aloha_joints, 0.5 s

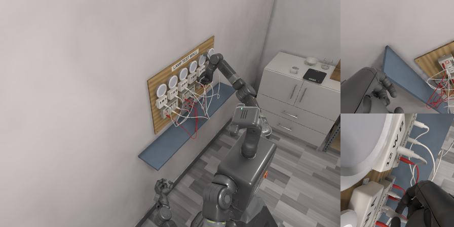R joints 92 54 -54 49 83 -102 102, 574 -462 1177, 38 76 -53, -1 -57 -82, 0, tips 19 36 106, 19 56 108, 7 45 63, -10 44 56, -22 42 50. L joints -32 47 17 130 106 -38 44, 317 198 1009, 7 -100 -6, -94 -8 33, 9, tips 17 -30 106, 17 -64 108, 6 -43 74, -10 -40 66, -21 -38 59. Torso joints 335. Base. Camera -169 691 2149, 49 -55 -68, -78 -63 -5
[-0.565, 0.814, 0.299, 2.271, 1.846, -0.656, 0.764, 0.09, 0.017, -0.030, 0.106, 0.017, -0.064, 0.108, 0.006, -0.043, 0.074, -0.010, -0.040, 0.066, -0.021, -0.038, 0.059, 1.608, 0.935, -0.950, 0.856, 1.451, -1.772, 1.787, 0.00, 0.019, 0.036, 0.106, 0.019, 0.056, 0.108, 0.007, 0.045, 0.063, -0.010, 0.044, 0.056, -0.022, 0.042, 0.050, 0.335, 0.000, 0.000, 0.000]

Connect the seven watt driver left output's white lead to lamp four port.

[-0.565, 0.813, 0.299, 2.271, 1.846, -0.656, 0.764, 0.09, 0.017, -0.031, 0.106, 0.018, -0.065, 0.108, 0.006, -0.044, 0.073, -0.010, -0.040, 0.066, -0.021, -0.039, 0.059, 1.610, 0.930, -0.951, 0.850, 1.449, -1.771, 1.786, 0.00, 0.020, 0.045, 0.101, 0.021, 0.046, 0.102, 0.007, 0.045, 0.063, -0.010, 0.044, 0.056, -0.021, 0.042, 0.051, 0.335, 0.000, 0.000, 0.000]
